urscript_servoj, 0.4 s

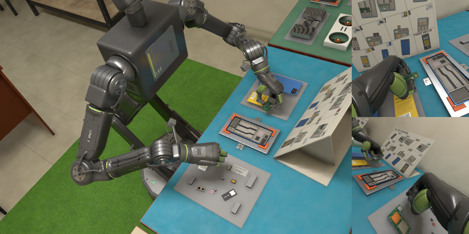R joints -1 51 -10 130 59 -45 15, 408 -161 67, 18 46 -87, 85 38 37, 0, tips 21 44 81, 17 48 125, 6 44 74, -10 40 66, -22 38 60. L joints 24 38 -31 123 36 -76 55, 454 121 42, 0 -40 -92, -100 0 0, 8, tips 18 -31 107, 18 -62 108, 6 -44 67, -10 -42 60, -21 -41 54. Torso joints 411. Base. Camera 750 -620 1010, -47 43 -77, 81 56 -18
servoj([-0.0095, 0.8921, -0.1821, 2.2695, 1.0230, -0.7897, 0.2603]) # right
rq_move(255) # right
set_thumb([0.021, 0.044, 0.081]) # right
set_index([0.017, 0.048, 0.125]) # right
set_middle([0.006, 0.044, 0.074]) # right
set_ring([-0.010, 0.040, 0.066]) # right
set_little([-0.022, 0.038, 0.060]) # right
servoj([0.4235, 0.6571, -0.5448, 2.1454, 0.6196, -1.3255, 0.9664]) # left
rq_move(235) # left
set_thumb([0.018, -0.031, 0.107]) # left
set_index([0.018, -0.062, 0.108]) # left
set_middle([0.006, -0.044, 0.067]) # left
set_ring([-0.010, -0.042, 0.060]) # left
set_little([-0.021, -0.041, 0.054]) # left
set_torso([0.411])
set_base([0.000, 0.000, 0.0000])

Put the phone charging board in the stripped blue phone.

servoj([-0.0180, 0.8618, -0.1996, 2.2767, 0.9674, -0.7890, 0.2734]) # right
set_thumb([0.022, 0.045, 0.080]) # right
set_middle([0.006, 0.043, 0.075]) # right
servoj([0.3853, 0.4848, -0.7303, 2.3148, 0.3438, -1.5128, 1.1394]) # left
rq_move(244) # left
set_thumb([0.018, -0.033, 0.106]) # left
set_index([0.018, -0.059, 0.107]) # left
set_middle([0.006, -0.044, 0.068]) # left
set_ring([-0.010, -0.042, 0.059]) # left
set_base([0.000, 0.000, 0.0001])
